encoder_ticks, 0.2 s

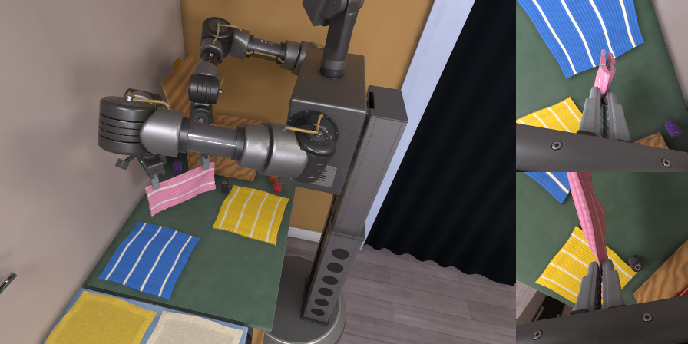R joints 102 -8 -106 102 -70 8 150, 409 49 257, 0 0 -100, 76 -65 0, 4. L joints 105 23 -115 101 -68 9 -143, 526 187 257, 0 0 -100, 76 -65 0, 5. Torso joints 837. Base. Camera 68 837 969, 14 -74 -65, -97 -24 6
3214,1952,847,3208,1246,2143,3760,4,3241,2312,735,3202,1270,2156,417,5,837,0,0,2048

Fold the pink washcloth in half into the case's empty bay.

3217,1937,862,3205,1236,2149,3807,1,3249,2315,732,3204,1266,2164,386,7,837,0,0,2048
